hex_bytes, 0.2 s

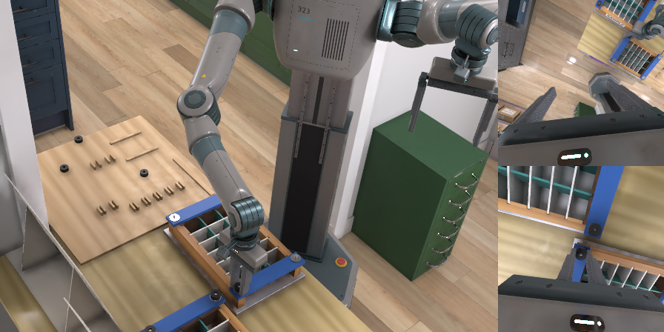R 72 1372 1133, 0 100 0, -70 0 72, 25. L 489 867 1170, 0 100 0, -96 0 28, 128. Base. Camera 2320, 5 65 76, 100 -7 0

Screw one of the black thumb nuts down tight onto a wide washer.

8057FF8007E67F980DE1E800800800800800800000800800800
